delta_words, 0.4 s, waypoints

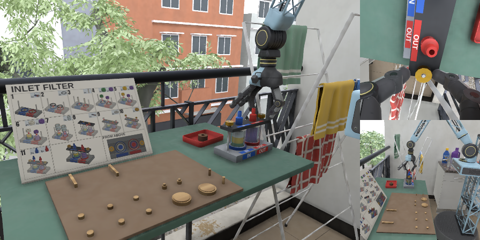R 327 243 998, 0 100 0, -68 0 73, 37, tips 0 -29 176, 30 125 157, 0 31 178, -30 125 157. Base. Camera 386, 0 27 96, 100 -2 0

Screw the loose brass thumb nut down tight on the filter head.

R left 5 away 5 ccw 37 close 3t500499500i500499500m500497500r500499500 B500500500
